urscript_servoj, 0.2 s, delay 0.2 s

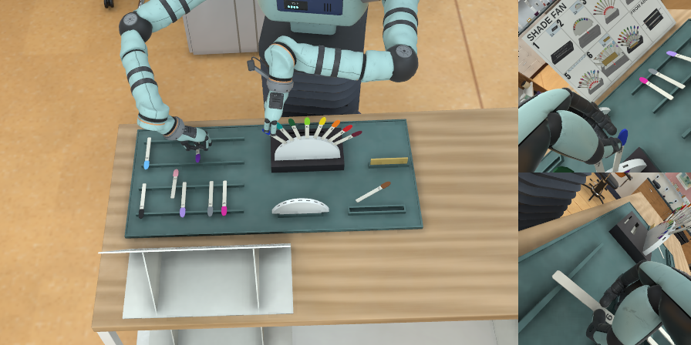R joints 62 65 -57 82 143 -86 -56, 506 -261 33, 0 0 -100, -18 98 0, 0, tips 15 28 91, 16 45 91, 6 37 56. L joints 95 29 -64 97 94 -112 129, 513 -54 181, -8 -15 -99, -99 -9 10, 3, tips 14 -32 104, 18 -48 103, 3 -47 102. Torso joints 215. Base. Camera 1625 192 1605, -56 -14 -82, -17 98 -6
servoj([1.0751, 1.1423, -0.9949, 1.4362, 2.4886, -1.4984, -0.9706]) # right
rq_move(254) # right
set_thumb([0.015, 0.028, 0.091]) # right
set_index([0.016, 0.045, 0.091]) # right
set_middle([0.006, 0.037, 0.056]) # right
servoj([1.6499, 0.5068, -1.1141, 1.6950, 1.6480, -1.9591, 2.2537]) # left
rq_move(245) # left
set_thumb([0.014, -0.032, 0.104]) # left
set_index([0.018, -0.048, 0.103]) # left
set_middle([0.003, -0.047, 0.102]) # left
set_torso([0.215])
set_base([0.000, 0.000, 0.0000])

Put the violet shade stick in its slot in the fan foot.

servoj([1.0186, 1.2366, -0.9146, 1.5837, 2.4360, -1.3078, -1.0717]) # right
rq_move(255) # right
set_thumb([0.015, 0.032, 0.089]) # right
set_index([0.016, 0.044, 0.090]) # right
set_middle([0.006, 0.037, 0.057]) # right
servoj([1.6884, 0.4896, -1.0651, 1.6056, 1.7286, -1.9294, 2.3313]) # left
rq_move(211) # left
set_thumb([0.013, -0.026, 0.104]) # left
set_index([0.020, -0.053, 0.105]) # left
set_middle([0.005, -0.053, 0.105]) # left
set_base([0.000, 0.000, -0.0001])
